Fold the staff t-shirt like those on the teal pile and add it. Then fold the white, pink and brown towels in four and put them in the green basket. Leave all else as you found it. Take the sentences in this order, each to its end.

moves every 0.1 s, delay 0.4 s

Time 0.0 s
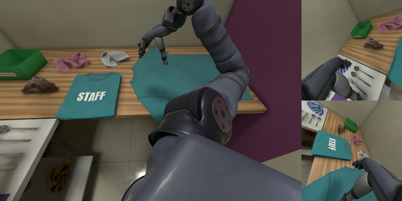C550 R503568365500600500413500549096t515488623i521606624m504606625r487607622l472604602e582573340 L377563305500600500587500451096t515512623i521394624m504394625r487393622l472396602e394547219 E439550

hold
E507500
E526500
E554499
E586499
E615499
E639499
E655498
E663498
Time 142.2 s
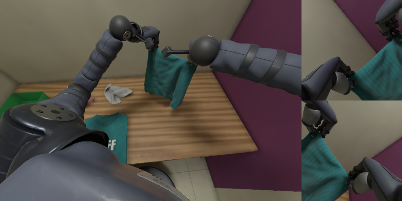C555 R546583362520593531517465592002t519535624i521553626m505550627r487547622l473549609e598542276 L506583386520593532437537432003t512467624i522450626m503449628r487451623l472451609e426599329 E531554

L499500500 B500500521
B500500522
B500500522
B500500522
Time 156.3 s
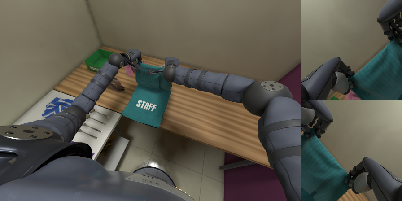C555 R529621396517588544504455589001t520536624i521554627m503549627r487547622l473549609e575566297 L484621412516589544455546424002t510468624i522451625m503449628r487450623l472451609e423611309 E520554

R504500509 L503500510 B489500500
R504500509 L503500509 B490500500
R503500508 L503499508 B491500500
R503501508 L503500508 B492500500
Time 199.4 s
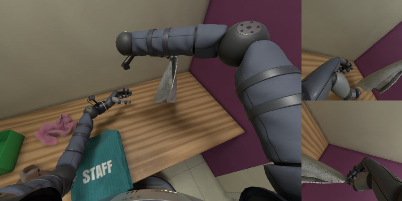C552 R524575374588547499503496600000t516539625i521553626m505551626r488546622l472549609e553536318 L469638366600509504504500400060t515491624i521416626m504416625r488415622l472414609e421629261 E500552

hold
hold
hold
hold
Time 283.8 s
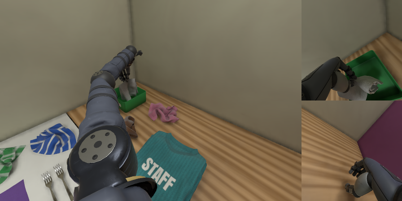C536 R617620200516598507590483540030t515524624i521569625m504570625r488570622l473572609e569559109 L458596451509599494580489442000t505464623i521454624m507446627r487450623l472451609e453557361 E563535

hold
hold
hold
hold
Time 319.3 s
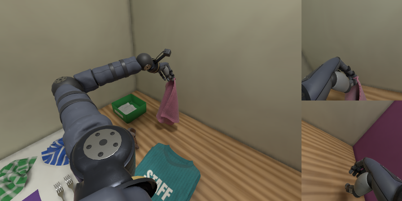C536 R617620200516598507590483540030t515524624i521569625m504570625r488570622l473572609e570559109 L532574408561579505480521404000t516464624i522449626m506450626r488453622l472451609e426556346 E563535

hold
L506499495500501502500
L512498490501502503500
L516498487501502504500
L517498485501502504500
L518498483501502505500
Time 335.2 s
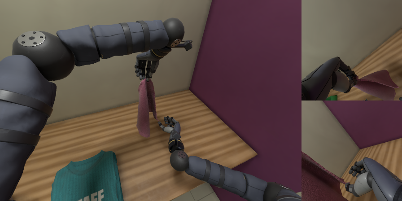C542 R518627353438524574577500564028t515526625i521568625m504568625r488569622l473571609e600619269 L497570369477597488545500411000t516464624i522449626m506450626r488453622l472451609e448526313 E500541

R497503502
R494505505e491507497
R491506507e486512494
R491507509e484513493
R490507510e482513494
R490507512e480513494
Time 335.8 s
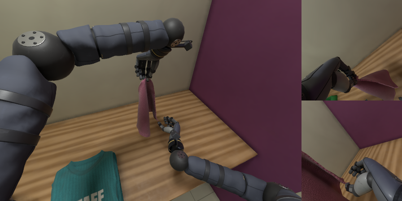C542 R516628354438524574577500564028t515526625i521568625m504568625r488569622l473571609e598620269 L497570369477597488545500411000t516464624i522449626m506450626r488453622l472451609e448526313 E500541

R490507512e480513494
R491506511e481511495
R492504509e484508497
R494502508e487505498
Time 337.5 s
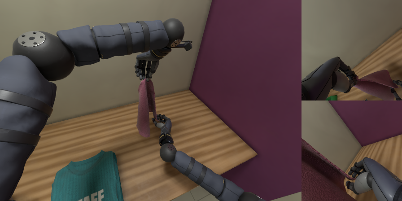C542 R509633363438524574577500564013t515534625i521562625m504562625r488561622l472563609e583630265 L497570369477597488545500411000t516464624i522449626m506450626r488453622l472451609e448526313 E500541

Rt500505500i500495500m500495500r500494500l500495500
Rt500506500i500495500m500495500r500494500l500495500
Rt500506500i500494500m500495500r500494500l500495500
Rt500507499i500493499m500494500l501495500
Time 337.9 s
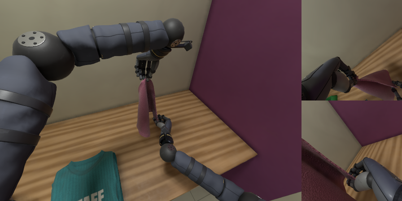C542 R509633363438524574577500564004t515539625i521558625m504557625r488556622l472558609e583630265 L497570369477597488545500411000t516464624i522449626m506450626r488453622l472451609e448526313 E500541

Rt499503498i500491498m500494499
Rt500516496i499491497m500496498
Rt502532488i498483494m501493496l500499500
Rt505546477i497477489m501490493
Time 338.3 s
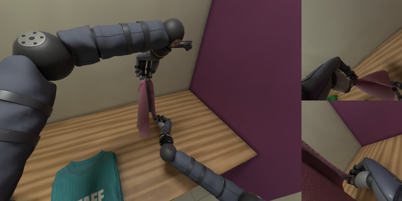C542 R509633363438524574577500564000t516540626i521556627m504552626r487548622l472551609e583630265 L497570369477597488545500411000t516464624i522449626m506450626r488453622l472451609e448526313 E500541

Rt505547474i497473487m501488493
Rt505546475
hold
hold
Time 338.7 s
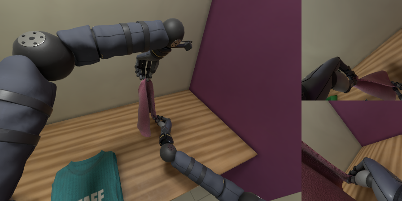C542 R509633363438524574577500564000t517542625i522555627m504550626r488547622l473549609e583630265 L497570369477597488545500411000t516464624i522449626m506450626r488453622l472451609e448526313 E500541

hold
hold
hold
hold
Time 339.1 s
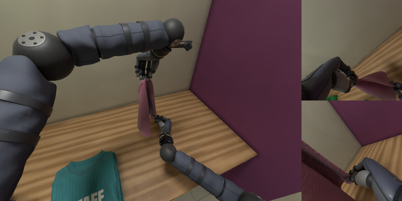C542 R509633363438524574577500564000t516545625i522556627m502549625r488547622l472549609e583630265 L497570369477597488545500411000t516464624i522449626m506450626r488453622l472451609e448526313 E500541

hold
hold
hold
hold
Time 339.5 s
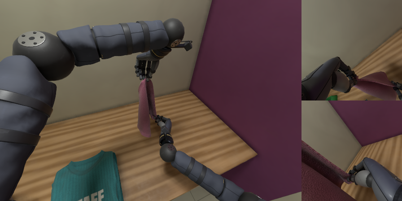C542 R509633363438524574577500564000t516545625i522556627m502549625r488547622l472549609e583630265 L497570369477597488545500411000t516464624i522449626m506450626r488453622l472451609e448526313 E500541

hold
R501500499 L499500500
R504498498499499498500 L497500499500501498500
R508495497498498496500 L495500497501503496500
R511493496498497494500 L493500495502504494500
R512492494497497493500 L492500495502504493500
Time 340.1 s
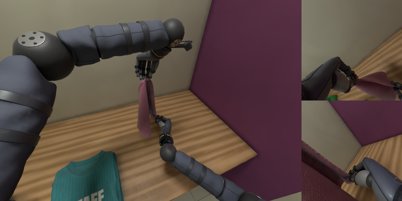C542 R509633363438524574577500564000t516545625i522556627m502549625r488547622l472549609e583630265 L497570369477597488545500411000t516464624i522449626m506450626r488453622l472451609e448526313 E500541

R513491494497496492500 L491500494502505492500
R515489494496496491500 L491500493502505491500
R516488494496496490500 L491500493502506490500
R516487493496495489500e525481508 L491501493502506489500
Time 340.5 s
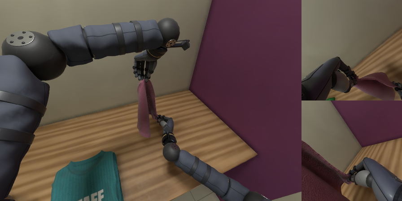C542 R513631362437531572575497567000t516545625i522556627m502549625r488547622l472549609e589627265 L495570368483598491541499409000t516464624i522449626m506450626r488453622l472451609e439526313 E500541

R517486493496495489500e526478509 L490503493502507489500
R518484493495495488500 L490505492503507488500
R517483493494494488500 L491507491503507487500
R517481492494494487500 L492509491503508487500
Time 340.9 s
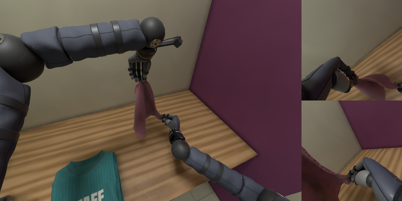C542 R519627359438543566570491571000t516545625i522556627m502549625r488547622l472549609e599621267 L491570365496600495533497406000t516464624i522449626m506450626r488453622l472451609e425528311 E500541

R517481492495494487500 L493510491503508488500e467514488
R517480492495494487500t505542476 L494511491503507488500
R517480492494494486500 L495513491503506489500
R517481492494494486500 L495516491503507489500
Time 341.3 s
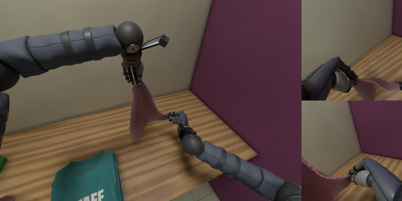C542 R527620355442559557561485578000t516546625i522556627m502549625r488547622l472549609e610610271 L488572362514599499523496403000t516464624i522449626m506450626r488453622l472451609e410534308 E500541

R516482493494494486500 L496516492503507489500
R515482493494494486500 L498516493502506489500
R513483492494493486500e511474507 L500516493502506490500
R513484492494493486500 L501516493502505491500
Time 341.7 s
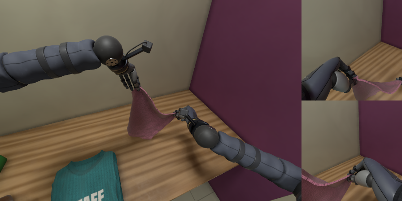C541 R533613352450572548552480583000t516546625i522556627m502549625r488547622l472549609e616602273 L487576359529596501513498401000t516464624i522449626m506450626r488453622l472451609e400539304 E500541

R512485493494494487500 L502516493502505492500
R510486493495494487500 L502516494502505493500
R508488493495494487500 L501515495502504493500
R507490494495495488500 L501514495502504493500
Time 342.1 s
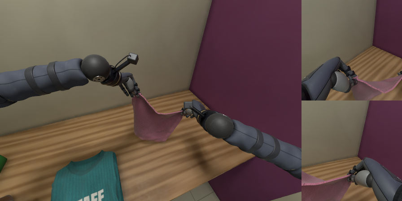C542 R541606348462585537539478589000t516546625i522557627m502549625r488547622l472549609e621591276 L486583355544590502503500400000t516464624i522449626m506450626r488453622l472451609e391548299 E500541

R506491495495496489500 L501513496502503494500
R505492495496496490500 L501512496501503495500
R505493496496496491500 L501511496501503495500
R504494496497496493500 L501509496501502496500
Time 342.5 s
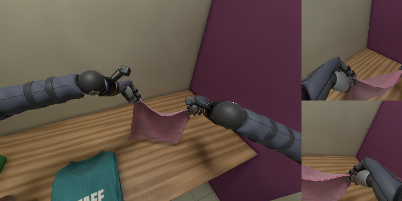C542 R546599344479594526525479595000t516546625i523557627m502549625r488547622l472549609e622582280 L487590352555584501496504400000t516464624i522449626m506450626r488453622l472451609e385556294 E500541

R502496498498498496500 L500505497
L500502499
hold
hold
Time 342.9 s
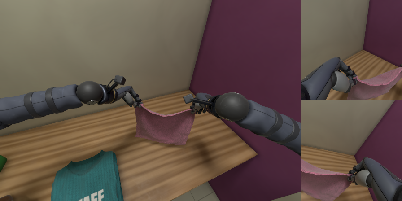C542 R549596342491598519517482597000t516546625i523557627m502549625r488547622l472549609e622579283 L488595351561579500492506401000t516464624i522449626m506450626r488453622l472451609e383561291 E500541

hold
hold
hold
hold
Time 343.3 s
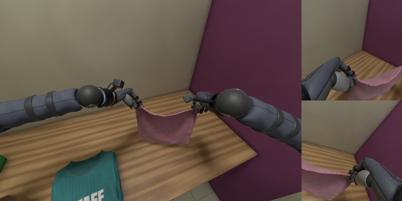C541 R549595342493598518515483597000t516547625i523557627m502549625r488547622l472549609e621578283 L488595350562579500492506401000t516464624i522449626m506450626r488453622l472451609e383561291 E500541

L500500500
hold
hold
hold
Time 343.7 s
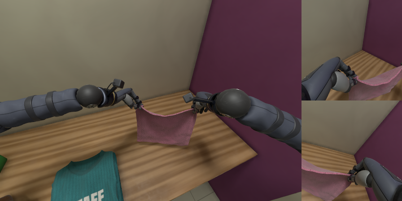C542 R549595342493598518516483597000t516547625i523557627m502549625r488547622l472549609e621578283 L488595350562579500492506401000t516464624i522449626m506450626r488453622l472451609e383561291 E500541

hold
hold
hold
hold
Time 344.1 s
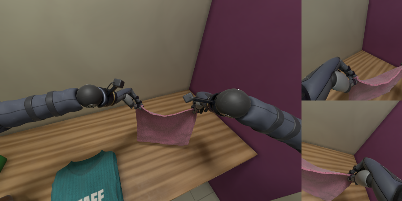C542 R549595342493598518516483597000t516547625i523557627m502549625r488547622l472549609e621578283 L488595350562579500492506401000t516464624i522449626m506450626r488453622l472451609e383561291 E500541

R500501500 L500501500
R501505500500500499500 L499505500500501500500
R502511500 L498511500e498501498
R503514500 L497514501
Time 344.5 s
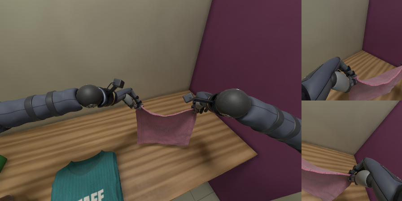C542 R549595342493598518516483597000t516547625i523557627m502549625r488547622l472549609e621578283 L488595350562579500492506401000t516464624i522449626m506450626r488453622l472451609e383561291 E500541

R503516501 L498515503501501499500
R502517504499500500500 L499517505500501499500
R501518507498500500500 L500519507
R501518511498499500500 L502519511499500501500
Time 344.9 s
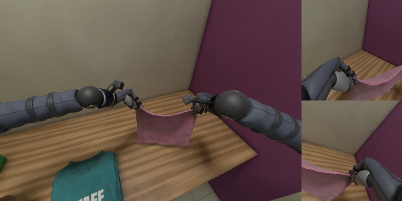C542 R550598342494598518515483597000t516547625i523557627m502549625r488547622l472549609e622580282 L488598350562579499491506401000t516464624i522449626m506450626r488453622l472451609e383562291 E500541

R501518513498499500500 L502519513499501501500
R502518514497500500500 L503519515
R502518516497500501500e497503503 L503519516500500501500
R503518518498500501500e497502503 L502518518500500502500
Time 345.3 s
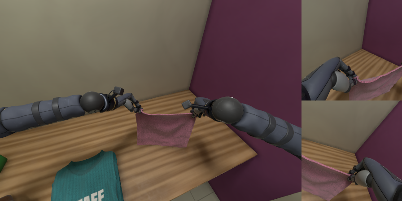C541 R550605344494598516515485598000t516547625i523557627m502549625r488547622l472549609e622582280 L488606353562578499490506401000t516464624i522449626m506450626r488453622l472451609e384566292 E500541

R503518520498500500500 L502518521e513501512
R503518521498500500500 L503518522500500501500
R503518522498500500500 L503519522500500501500
R503519522498500500500 L503519521500500502500
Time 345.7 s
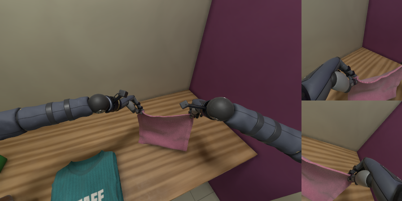C541 R551613350493599512515489598000t516547625i523557627m502549625r488547622l472549609e621584281 L489613360561579497489505401000t516464624i522449626m506450626r488453622l472451609e388569296 E500541

R503519521 L503518521
R503519520499500501500 L503518520500500501500
R503518519 L503518519500501501500
R503517519499500500500 L503516519
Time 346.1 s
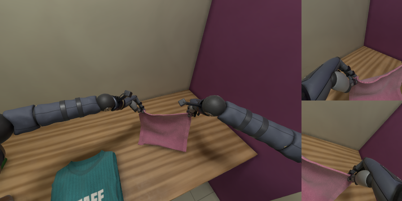C542 R553621360493599509515492599000t516547625i523557627m502549625r488547622l472549609e617587284 L490621369559580497489504401000t516464624i522449626m506450626r488453622l472451609e395570301 E500541

R503516519 L502515518500500501500
R502514518 L502515517
R502513516500500500500 L502514516500500501500
R502512514 L502513514
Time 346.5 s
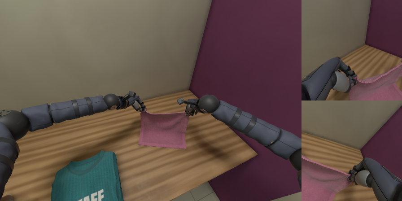C542 R554629368492599507515494599000t516547625i523557627m502549625r488547622l472549609e614589286 L491629378558581496488504401000t516464624i522449626m506450626r488453622l472451609e402572305 E500541

R502511513499500500500 L502511513500500501500e514500507
R502510512 L502509511500500501500e513501506
R502508510 L501506510
R501505505 L500505505
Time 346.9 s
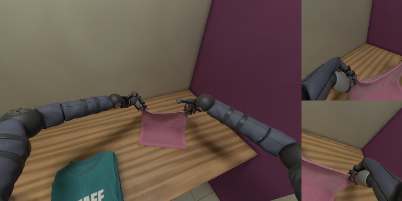C542 R555634375492600506514495599000t516547625i523557627m502549625r488547622l472549609e611591289 L492634384557582496487504401000t516464624i522449626m506450626r488453622l472451609e407574308 E500541

hold
hold
hold
hold
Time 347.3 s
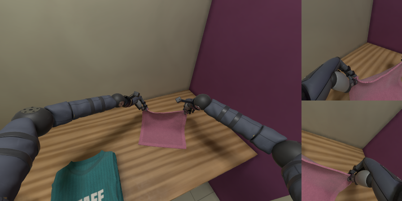C542 R556639380492600505514496599000t516547625i523557627m502549625r488547622l472549609e608592291 L493639389556583495487503401000t516464624i522449626m506450626r488453622l472451609e412575310 E500541

R500501500 L500501500
hold
hold
hold
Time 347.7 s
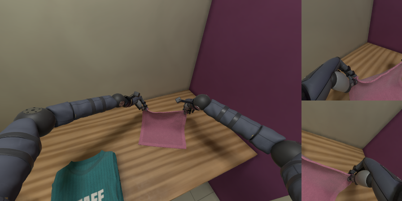C542 R556639380492600505514496599000t516547625i523557627m502549625r488547622l472549609e608592291 L493639389556583496487503401000t516464624i522449626m506450626r488453622l472451609e412575310 E500541

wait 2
R500501495502500500500 L499502495501500501500
R499503490504499500500 L498503489503501502500
R498504486506499500500 L498504483505502502500
R498505484507500499500 L498505481505502502500
R498506482508500499500e511505485 L498507479505502503500
R497508481509499499500e511506483 L498508479506502503500
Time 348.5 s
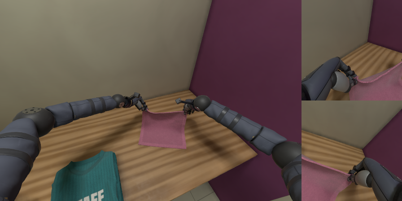C542 R556639379492599508514493599000t516547625i523557627m502549625r488547622l472549609e609593289 L492640387555584497487505401000t516464624i522449626m506450626r488453622l472451609e411575309 E500541

R498510480510499499500e510508481 L498509478508502503500
R498511478510499499500 L498510476509502503500
R497512476510500499500 L498512475509502503500
R497514476510501499500 L498514476510502504500e489525479
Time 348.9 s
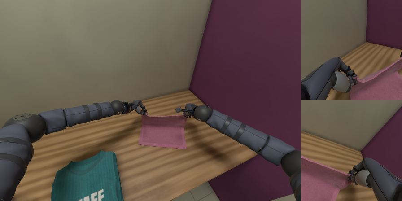C542 R555642372494598520513481597000t516546625i523557627m502549625r488547622l472549609e614596282 L492642379551586502484513402000t517464624i522449626m506450626r488453622l472451609e404580304 E500541

R497516476510501499500 L498515476510502504500
R497518476510501499500 L498516477510502503500
R497519477510501499500 L498517477510502503500
R497519478510501499500 L498518478510502504500t504461479
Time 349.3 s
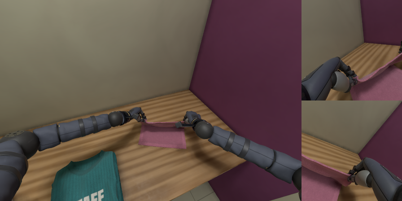C541 R554646363495594534513466593000t516546625i523556627m502549625r488547622l472549609e617601273 L491647369547587513480525405000t517464624i522449626m506450626r488453622l472451609e399591296 E500541

R497519480509501499500e497512483 L498518480510502504500
R498520482508501499500 L498519482509502503500
R498519484508501499500 L499519483508502503500
R498519485508500499500 L499519484507502503500
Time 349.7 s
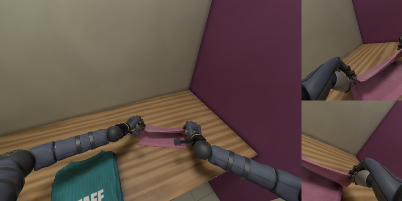C541 R552654353497588548513453587000t516546625i523556627m502549625r488547622l472549609e617607264 L489654360543587524476537410000t517464624i522448626m506450626r488453622l472451609e396603285 E500541

R498518487507500499500 L499517486506502503500
R498517489506500499500 L499516489506501503500
R499515491505501500500 L499514491505501502500e504512485
R500513493504501500500 L499513492504501501500e503509488
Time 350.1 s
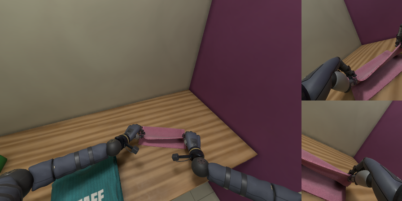C542 R551662346499581558514443581000t515546625i523556627m502549625r488547622l472549609e615613257 L489662353540585534471546416000t517464624i522448626m506450626r488453622l472451609e397612274 E500541

R499508496 Le502506493
L500503498
hold
hold
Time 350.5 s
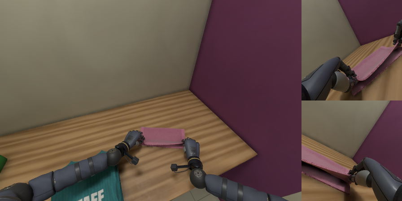C541 R551668343499577564514437576000t515546625i523556627m502549625r488547622l472549609e612616254 L488668349538584539468552420000t517464624i522448626m506450626r488453622l472451609e398617268 E500541

hold
L500500502
L500501504
L501502504
L501502504
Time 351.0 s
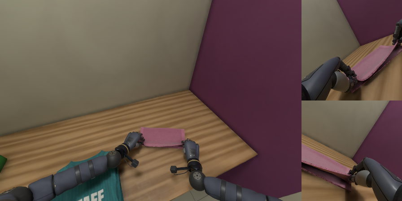C542 R551668342500577564514436576000t515546625i523556627m502549625r488547622l472549609e612617253 L488668348538584540468552421000t517464624i522448626m506450626r488453622l472451609e398618267 E500541

hold
hold
hold
Rt505536480i496475489m503493496r500502500l500502500 Lt503465482i497523489m499509494r499498500l500498500
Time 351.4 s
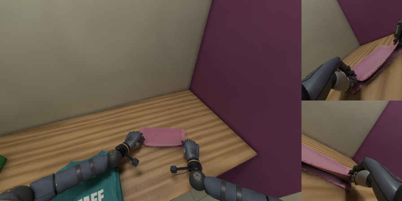C542 R551668342500577564514436576000t515546625i523556627m502549625r488547622l472549609e612617253 L488668350538584540468552421000t517464624i522448626m506450626r488453622l472451609e399618268 E500541

Rt502515492i498489494m502503498r499510501l499507501 Lt500482492i499505497m499498497r499489501l499491501
Rt500489499i498508499m501513500r500515500l499518501 Lt499504499i499489499m499488500r500485500l499480501
Rt499479500i499512499m500517501r500516500l500520500 Lt498513501i500485500m500486500r500483500l500480500
Rt499476500i498512498m501517501r501510499l501514499 Lt498516501i499482499m500484500r501490499
Rt499484500i499508499r500508500 Lt499512501i500489500m500490500r500491500l501494499
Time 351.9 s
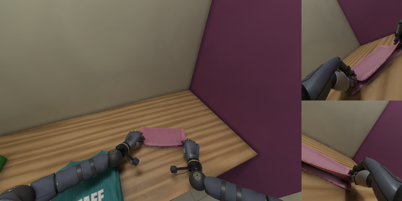C541 R551668342500577564514436576000t516546625i523556627m503549625r488548622l472550609e612617253 L489668350538584540468552421000t517463624i521448626m504450626r487452622l472450609e399618268 E500541

Rt500495500i499502500m500503500r500505500 Lt500504500i500497499m500495500r500495500
Rl500501500 Li500501500
Lt500499500
Rt500501500
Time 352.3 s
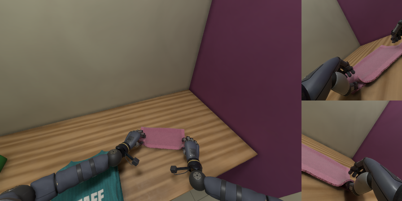C542 R551668342500577564514436576026t515527624i521568625m504567625r488565622l472570609e612617253 L488669350538584540468552421028t515475624i521431626m504433625r488435622l472429610e399618268 E500541

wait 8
R499500498 L498500499
R499500497 L496500498
R498500495 L495500496
R498500494 L494500496
R498500494 L494499496
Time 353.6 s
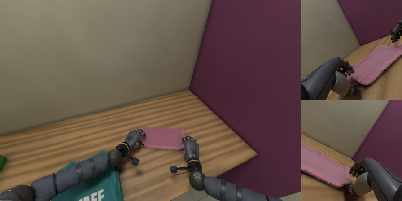C542 R551668342500577564514436576028t515525624i521569626m504569625r487569622l472571609e612617253 L488668350538584540468552421031t515476624i521430625m504430625r487430622l472428609e399618268 E500541

R499499494 L494498495
R500498493 L495498495
R501498492 L495498495
R501498491e504496499 L496496495
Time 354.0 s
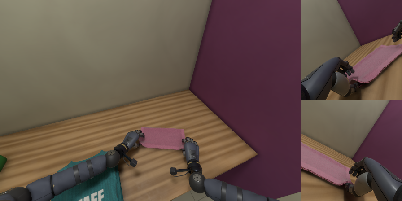C541 R550668340500577564514436576028t515525624i521569626m504569625r487569622l472571609e612617253 L486668349538584540468552421031t515476624i521430625m504430625r487430622l472428609e397618266 E500541

R502497491 L497495495500500501500
R504496492498500499500 L498494496500501503500
R505494491495500498500 L500491496499503505500
R507489492493500498500 L502488495498505507500
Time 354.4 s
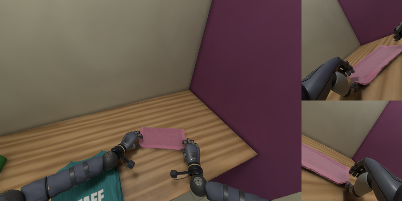C541 R550667336500577564514436576028t515525624i521569626m504569625r487569622l472571609e613616251 L484667346538584540468552421031t515476624i521430625m504430625r487430622l472428609e394616264 E500541

R509485492492499497500 L502485495498506509500
R510482492492499497500 L503483495498507510500
R511480491491500497500 L503482496497507510500
R513479491491500498500 L502482497497507510500
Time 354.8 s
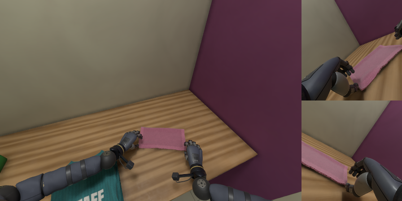C541 R552665333501579561513440579028t515525624i521569626m504569625r487569622l472571609e615614250 L483664345535586538463550421031t515476624i521430625m504430625r487430622l472428609e392613266 E500541

R514478492492500499500 L502483499497509509500e496468526
R516477493492500500500 L504485501496511507500
R519476494492501500500 L505485503494512506500
R522475496493501500500 L507486504494512506500
